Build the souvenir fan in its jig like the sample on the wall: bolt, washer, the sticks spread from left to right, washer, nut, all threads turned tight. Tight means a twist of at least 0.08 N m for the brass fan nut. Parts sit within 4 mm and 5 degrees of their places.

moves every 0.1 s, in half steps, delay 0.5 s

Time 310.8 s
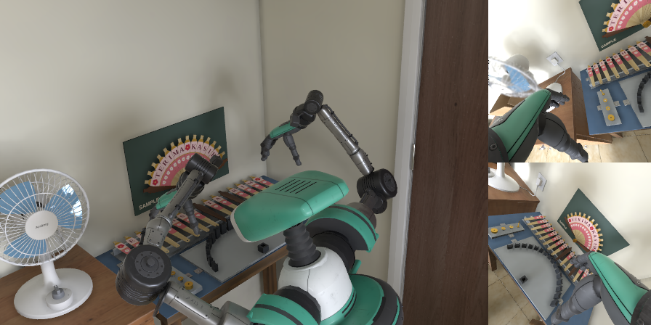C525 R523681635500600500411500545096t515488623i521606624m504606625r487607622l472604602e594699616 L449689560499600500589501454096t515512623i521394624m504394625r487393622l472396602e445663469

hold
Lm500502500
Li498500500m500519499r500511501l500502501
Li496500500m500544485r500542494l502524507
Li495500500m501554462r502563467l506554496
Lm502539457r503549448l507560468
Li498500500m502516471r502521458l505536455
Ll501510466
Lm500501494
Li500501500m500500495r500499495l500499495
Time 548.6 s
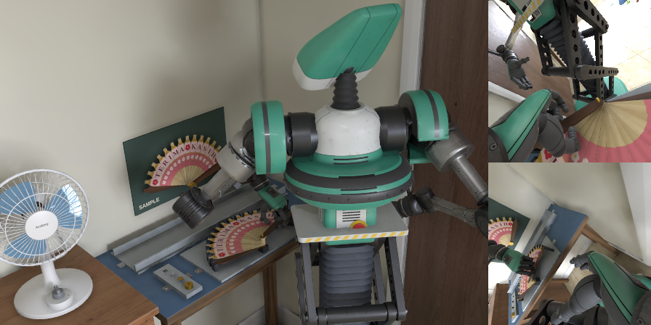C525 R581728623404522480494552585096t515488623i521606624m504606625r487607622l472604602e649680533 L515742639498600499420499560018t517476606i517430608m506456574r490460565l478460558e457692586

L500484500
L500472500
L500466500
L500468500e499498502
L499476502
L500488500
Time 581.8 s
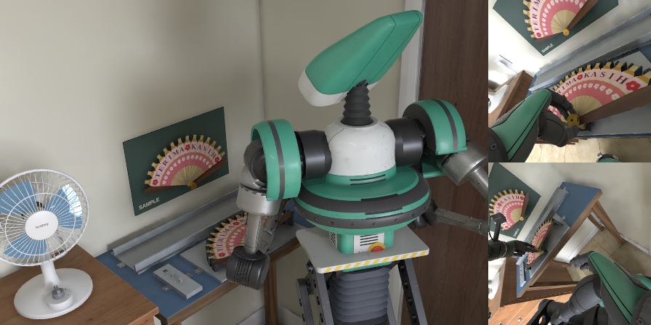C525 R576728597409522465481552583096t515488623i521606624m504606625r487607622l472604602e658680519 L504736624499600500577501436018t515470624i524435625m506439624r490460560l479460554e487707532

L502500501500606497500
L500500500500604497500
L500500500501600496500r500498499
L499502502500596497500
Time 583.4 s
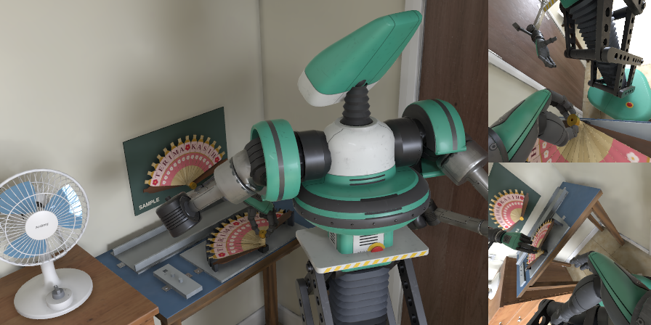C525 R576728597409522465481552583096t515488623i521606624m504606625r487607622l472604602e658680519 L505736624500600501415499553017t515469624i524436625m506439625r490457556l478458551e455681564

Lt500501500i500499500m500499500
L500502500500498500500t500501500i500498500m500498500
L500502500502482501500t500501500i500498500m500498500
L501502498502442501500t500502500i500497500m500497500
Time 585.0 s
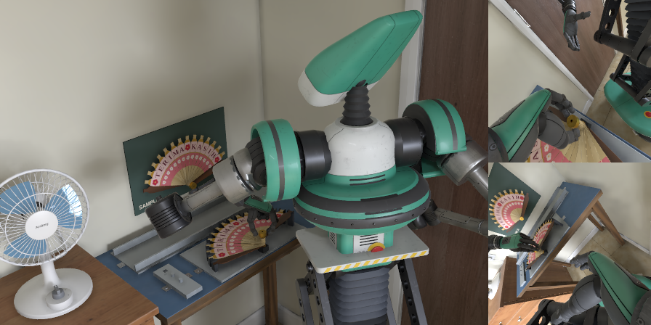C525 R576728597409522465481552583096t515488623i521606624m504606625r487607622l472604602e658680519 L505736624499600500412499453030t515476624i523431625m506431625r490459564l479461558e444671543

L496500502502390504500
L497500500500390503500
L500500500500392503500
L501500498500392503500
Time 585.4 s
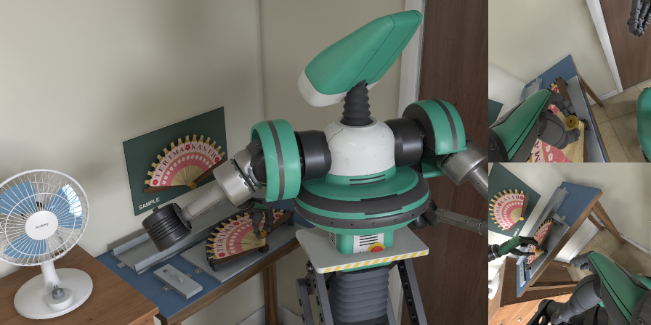C525 R576728597409522465481552583096t515488623i521606624m504606625r487607622l472604602e658680519 L505737624500600500456500410030t515476624i523431625m506431625r490459566l479461559e452681529

L501500498499392504500e623558547
L501500498498392503500
L503500500499404502500t500496500i500502500m500504500e586528566
L503498500499444502500t500495500i500504500m500505500
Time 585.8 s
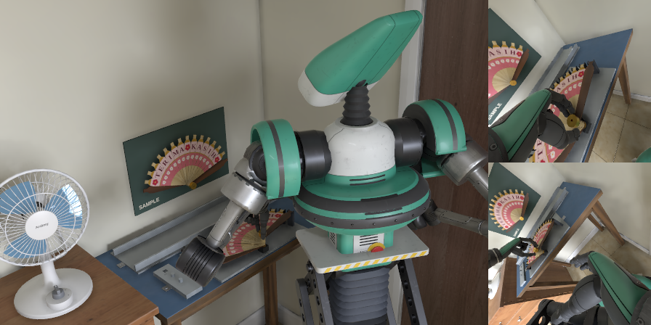C525 R576728597409522465481552583096t515488623i521606624m504606625r487607622l472604602e658680519 L504736624501600500532500405030t515476624i523431625m506431625r490459566l479461559e477701525

Lt500495500m500505500
Lt500495500i500504500m500505500
L500502500500502500500t499500500i500504500m500505500
Lt500499499i500499500m500501500
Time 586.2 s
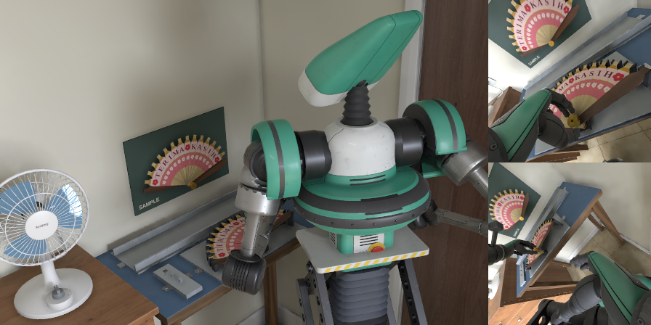C525 R576728597409522465481552583096t515488623i521606624m504606625r487607622l472604602e658680519 L504736624500600501588500453030t515476624i523431625m506431625r490459566l479461559e499710534

Lt500491498i500501500m500502499r500500499l500500499
Lt501484496i499504499m500504498r500500497l500500498
Lt501487497l501500497
Li499507498m499507497r500500497l501499497
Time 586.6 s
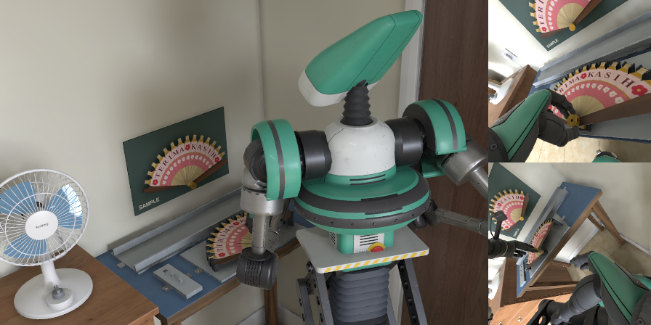C525 R576728597409522465481552583096t515488623i521606624m504606625r487607622l472604602e658680519 L504736623500600500594500467020t515471625i524435625m506437626r490459566l479461559e501711537

L497500500500512500500r500500497
L499500502500552500500t501488497r500500497l501499498
L499502502500588500500t500487496i499507498m500505498r500500497l500500498
L498502499501606498500t500486496i499508498m500505498l500500498e380454443
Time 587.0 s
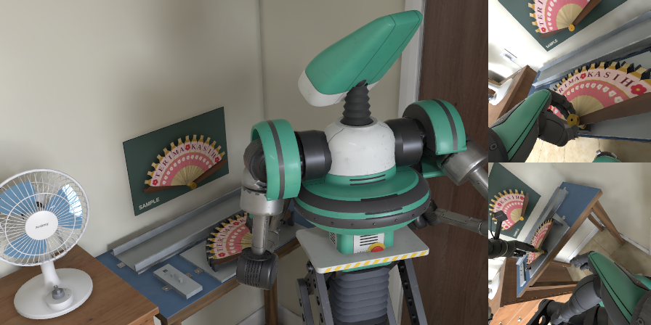C525 R576728597409522465481552583096t515488623i521606624m504606625r487607622l472604602e658680519 L505736624500600500594500467018t515469624i524434625m506437625r490459564l479461558e501711536

L498502499501610498500t501484495i499509498m500506498r500499497l500500498
L499502502501610498500m500507497l500499498
L500500503501610498500t501484495i498509497
L502500501500608497500r499499499l500499499
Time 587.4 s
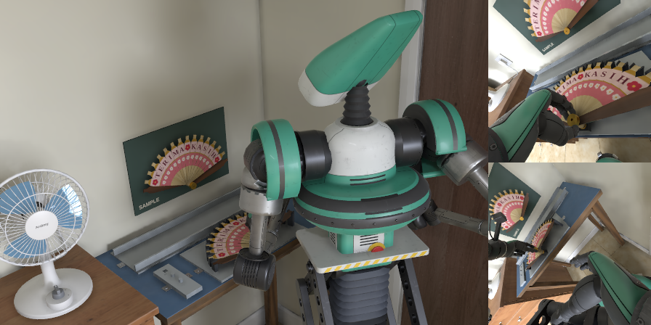C525 R576728597409522465481552583096t515488623i521606624m504606625r487607622l472604602e658680519 L505736624499600500584500446017t516469624i524435625m505439625r490459560l479460555e491708531

L502500501500606497500
L502500501500604497500
L500500500502602497500r500499499l500499499
L499500502502598497500
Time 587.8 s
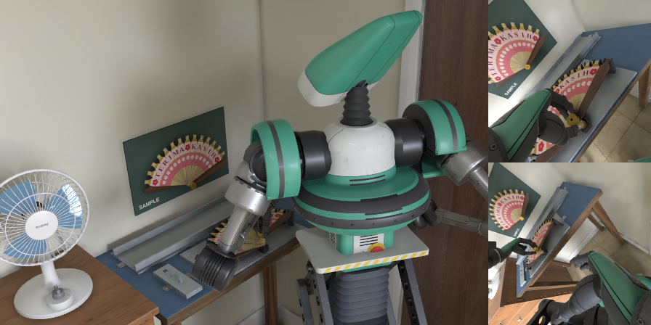C525 R576728596409522465481552583096t515488623i521606624m504606625r487607622l472604602e658680519 L504736624499600500522500402016t516469624i524435625m505439625r490459557l479460552e465694525

L499500502500596497500
L502500501500600497500
L503500500500604497500
L503500500500608497500
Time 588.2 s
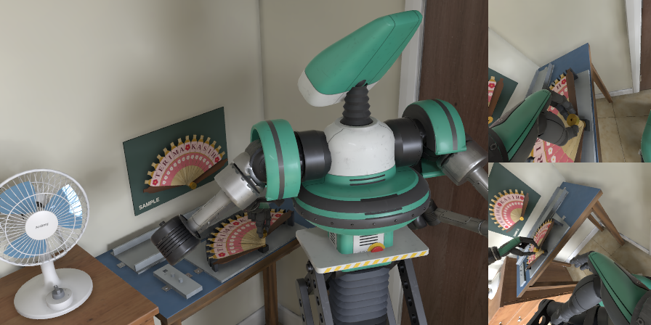C525 R576728597409522465481552583096t515488623i521606624m504606625r487607622l472604602e658680519 L505736624498600500449499414017t516469624i524435625m505439625r490458557l478459551e447676534

L503500500498610499500
L503500500498610499500
L503500500500610500500
L503500500500610500500t500484495m501506498
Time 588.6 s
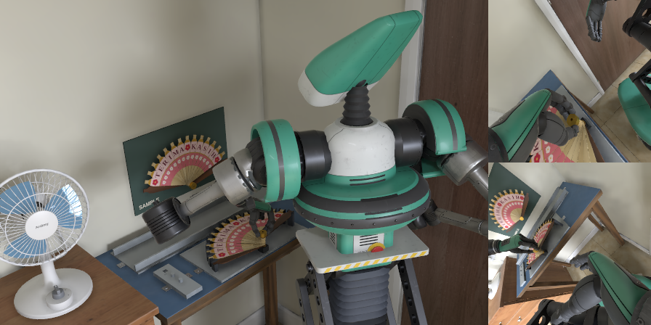C525 R576728597409522465481552583096t515488623i521606624m504606625r487607622l472604602e658680519 L505737624499600501406499467017t516469624i524435625m505439625r490457556l478458551e447677546

L500498500499598502500e533496576
L500500500499560502500e515488549
L500500500499524502500t500489497i499506498m500504498
Lt500498500i500502500m500501500
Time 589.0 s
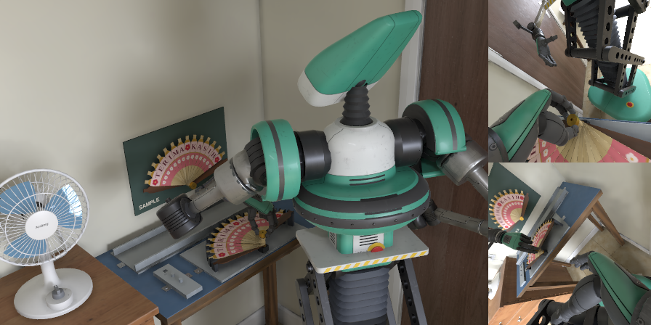C525 R576728597409522465481552583096t515488623i521606624m504606625r487607622l472604602e658680519 L505737624500600501414499551017t516469624i524435625m505439625r490457556l478458551e455682563

Lt500501500i500499500m500499500
L498500499500498500500t500501500i500499500m500499500
L500500500500484500500t500501500i500498500m500498500
L500502500500446500500t500502500i500498500m500497500
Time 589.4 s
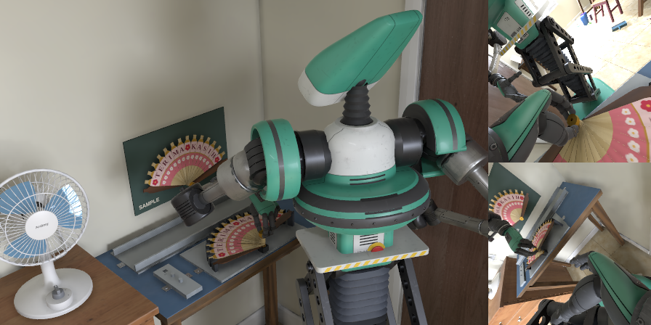C525 R576728597409522465481552583096t515488623i521606624m504606625r487607622l472604602e658680519 L505736624499600501446499584017t515469624i524435625m506438625r490457556l478458551e459681574

L500502500500412500500t500505500i500496500m500494500r500501502l500501501e466492439
L498500499500396500500i500497500r500503503l501503503
L498500499500392500500i500499500r500502506l500501504
L498502499500392500500r500501504l500501503
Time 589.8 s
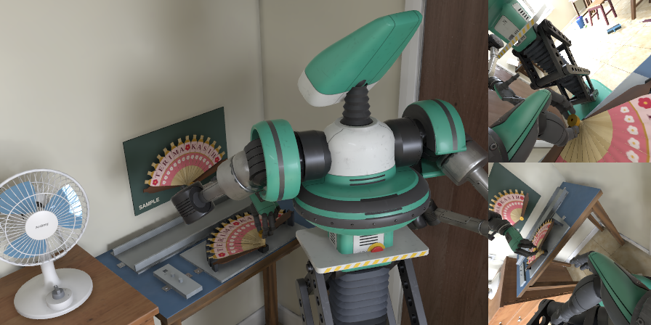C525 R576728597409522465481552583096t515488623i521606624m504606625r487607622l472604602e658680519 L505736624499600501445499584021t515471625i524434625m506437625r490457556l478458551e459681573

L499500502502392501500l501501506
L499500502503392500500r500500502
L499500502503392500500r500500502
L500500500501396498500r500500502e486472439
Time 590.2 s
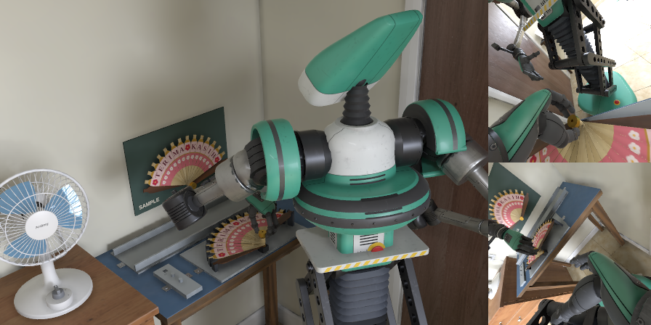C525 R576728597409522465481552583096t515488623i521606624m504606625r487607622l472604602e658680519 L505736624499600500407499538030t515476625i524430625m506431625r490460558l478460553e451679559

L503498500501400498500r500500502e514518435
L503500500502398501500r500500502e546564427
L498502499502394501500r500500502
L497500500502390501500e588596444
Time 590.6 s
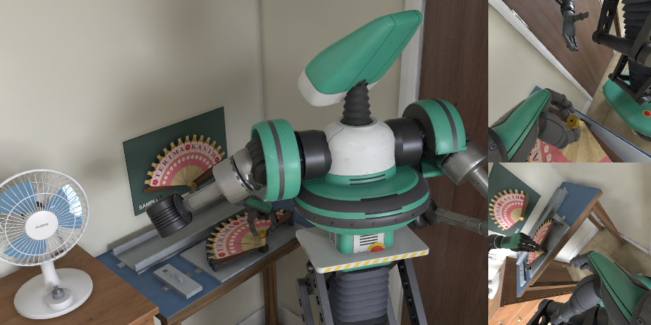C525 R576728597409522465481552583096t515488623i521606624m504606625r487607622l472604602e658680519 L505737624499600500407499463031t515476625i524430625m506431625r490460563l479461559e445672543

L497500500500390503500
L497500500500390503500
L500498500500392503500
L500498500499392504500
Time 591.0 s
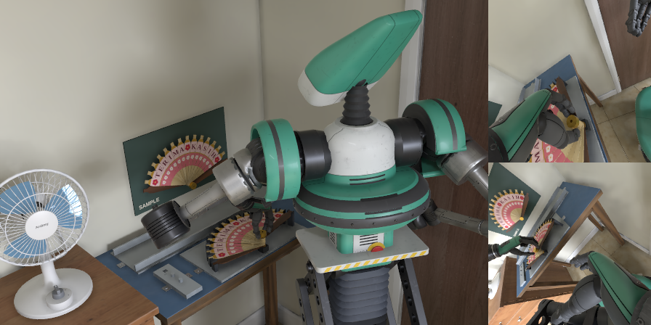C525 R576728597409522465481552583096t515488623i521606624m504606625r487607622l472604602e658680519 L505737624500600499455499411031t515476625i524430625m506431625r490460565l479461559e451680530

L500498500499392504500
L501500498500392503500e619546559
L503500500500402503500t500496500i500503500m500504500e588528565
L503500500499440502500t500494500i500505500m500505500
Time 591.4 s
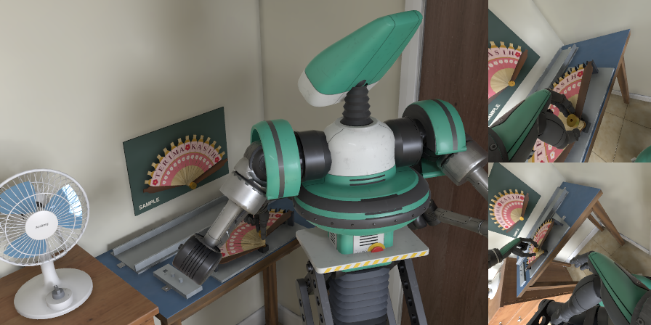C525 R576728597409522465481552583096t515488623i521606624m504606625r487607622l472604602e658680519 L505737624501600500530500405031t515476625i524430625m506431625r490460566l479461559e475700525

L500498500499478502500t500494500i500505500m500505500
L498500499t500495500i500505500m500505500
L500500500499502502500t500500499i500505500m500505500
Lt500497499i500501499m500501499
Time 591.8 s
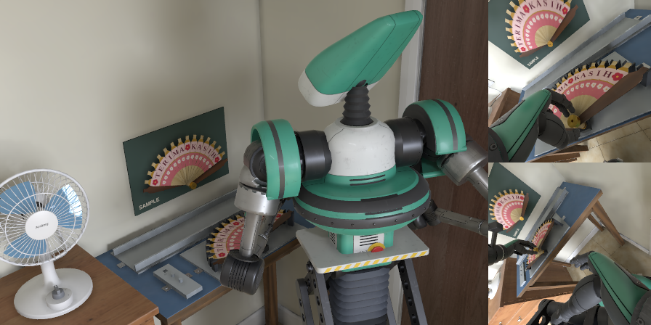C525 R576728597409522465481552583096t515488623i521606624m504606625r487607622l472604602e658680519 L504737624500600501591500458029t515475625i524431625m506431625r490460566l479461559e498710534

Lt500489497i499503499m500503498r500500499l500500499
Lt501482495i499505498m500505497r500500497l500500497
Lt502481494i498508498m500508497l501500497
Lr500500497
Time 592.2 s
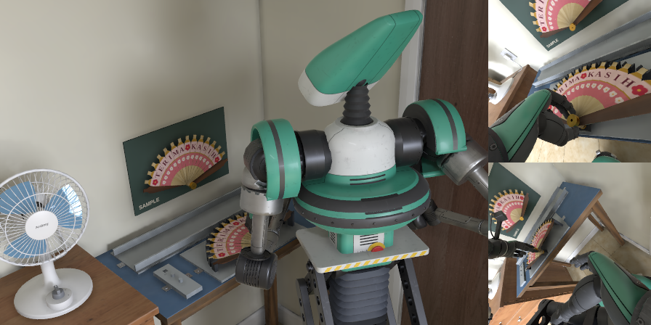C525 R576728597409522465481552583096t515488623i521606624m504606625r487607622l472604602e658680519 L504736623500600501594501467020t515471625i524436626m506436626r490460566l479461559e500710537

L499500502501510498500t501484495r500500497l501499497
L499500502501548498500i499509497r500500497
L497500500500586500500r500500497l500500498e405472450
L498502499500606500500r500499497l500500498
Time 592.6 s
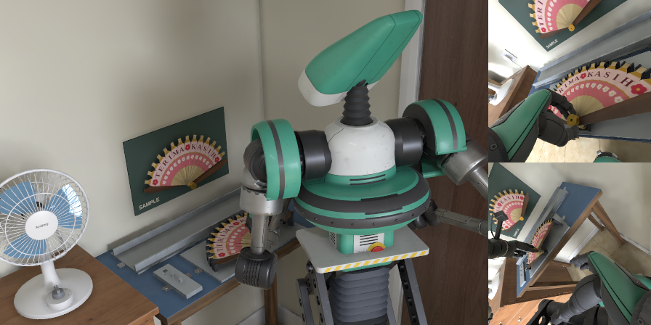C525 R576728597409522465481552583096t515488623i521606624m504606625r487607622l472604602e658680519 L504736624499600500594501466018t515469624i524436625m506437625r490460564l479461557e500710537

L500502500501610498500
L502500501500610497500e370424469
L502500501500610497500i498508498r500499498l500499499
L502500501501608498500
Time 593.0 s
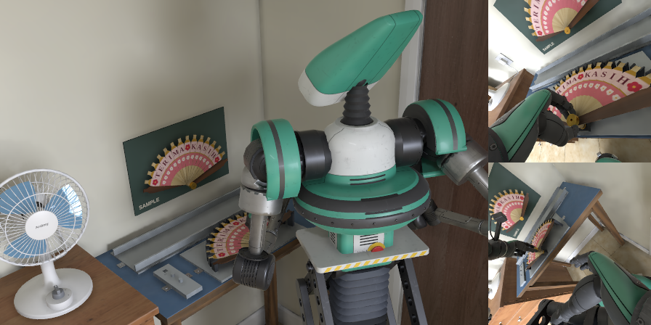C525 R576728597409522465481552583096t515488623i521606624m504606625r487607622l472604602e658680519 L504736624500600500585501447017t515469624i524437625m506437625r490460560l479460554e491708532

L500500500501606498500
L500500500500604497500r499499499l500499499
L500500500500602497500
L499500502500598497500
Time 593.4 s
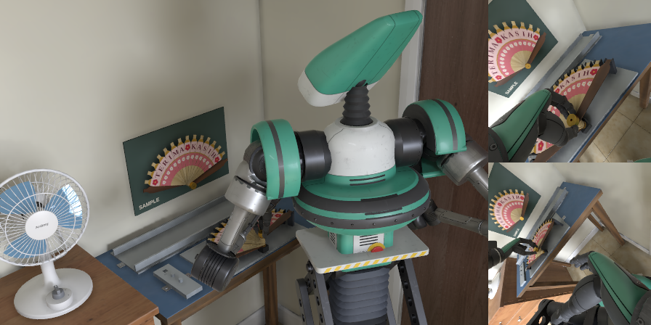C525 R576728596409522465481552583096t515488623i521606624m504606625r487607622l472604602e658680519 L505737624499600500523500403017t515469624i524437625m506437625r490459558l479460553e465694526

L499500502500596497500
L500500500500598497500e508520552
L501500498500604497500
L503500500500608497500
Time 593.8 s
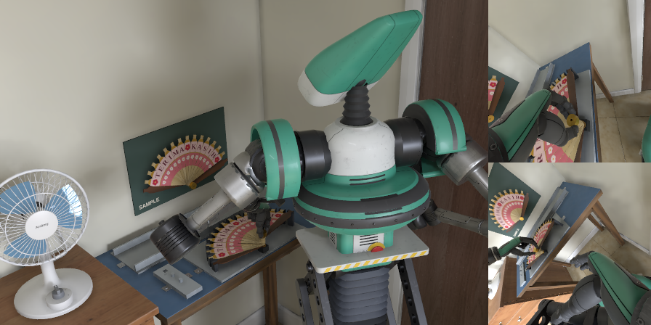C525 R576728597409522465481552583096t515488623i521606624m504606625r487607622l472604602e658680519 L505737624498600500451499413018t515469624i524436625m506437625r490458556l478459551e447675534

L503500500500610497500
L503500500498610499500
L503500500500610500500
L500500500500610500500
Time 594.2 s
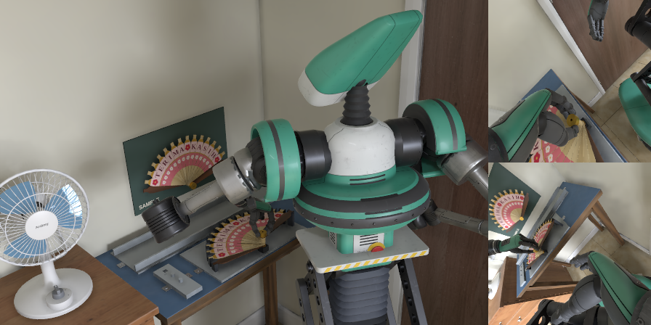C525 R576728597409522465481552583096t515488623i521606624m504606625r487607622l472604602e658680519 L505737624499600500406499465018t515469624i524436625m506437625r490458556l478458551e447677545

L500500500499600502500e532494580
L500500500499564502500
L500500500499526502500t500489497i499506498m500506498r500499500e502486524
L498500499499506502500t500497499i500502499m500502499r500499500
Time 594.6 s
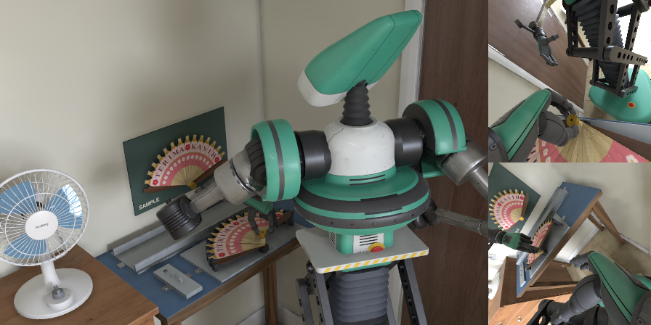C525 R576728597409522465481552583096t515488623i521606624m504606625r487607622l472604602e658680519 L505737624500600501409500541018t515469624i524436626m506437625r490458556l478458551e455682563

L498500499t500501500i500499500m500499500r500501500
Lt500501500i500498500m500498500r500501500
L500500500500488500500t500501500i500498500m500498500
L502500501500450500500t500502500i500497500m500498500
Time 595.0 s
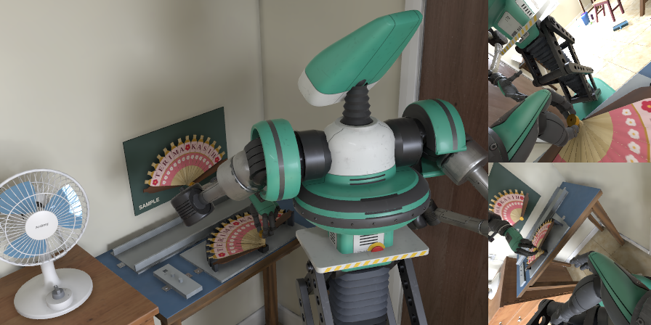C525 R576728597409522465481552583096t515488623i521606624m504606625r487607622l472604602e658680519 L505737624500600500445500584018t515469624i524436626m506437625r490458556l478458551e459681574

L500502500500414500500t500504500i500496500m500496500r500500502l500501501
L498502499502396501500r500500504l500501503
L498500499502392501500r500501503l500501503
L498500499500392500500r500501506l501501505e459470413
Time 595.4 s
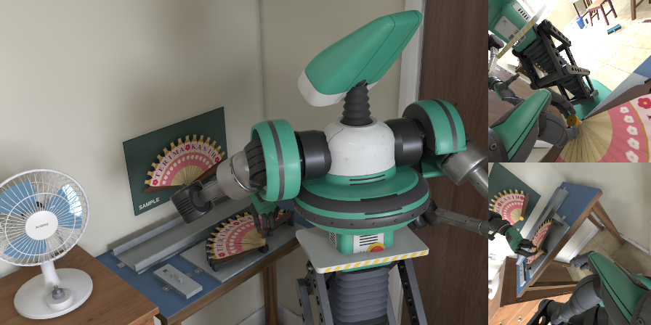C525 R576728597409522465481552583096t515488623i521606624m504606625r487607622l472604602e658680519 L505737624499600500444500583022t515472624i524434625m507434626r490458556l478458551e459680574

L499500502501392498500
L498500503503392500500r500500504l500500503
L497502500502392501500r500500502l500500502
L500500500500396500500r500500502e485472438
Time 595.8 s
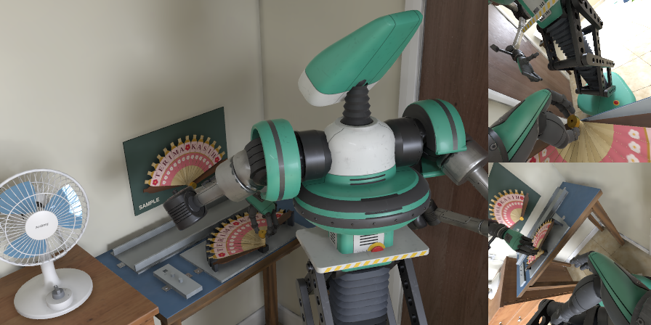C525 R576728597409522465481552583096t515488623i521606624m504606625r487607622l472604602e658680519 L505737624499600500408499539029t515475624i524431625m507431626r490459559l478460553e451679559

L503498500501400498500e510514435
L503500500503398500500l501500501e542558426
L498502499502394501500
L496500499500392503500e587596443
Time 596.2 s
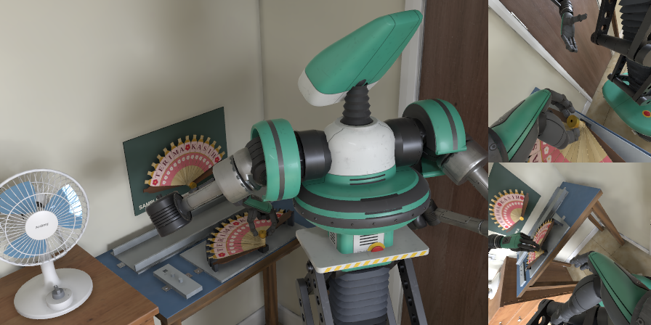C525 R576728597409522465481552583096t515488623i521606624m504606625r487607622l472604602e658680519 L505737624499600500406499465030t515476624i524430625m507430626r490459564l478460558e444671544

L497500500500390503500
L497500500500390503500
L499500502500392503500
L500500500499392504500e626578526
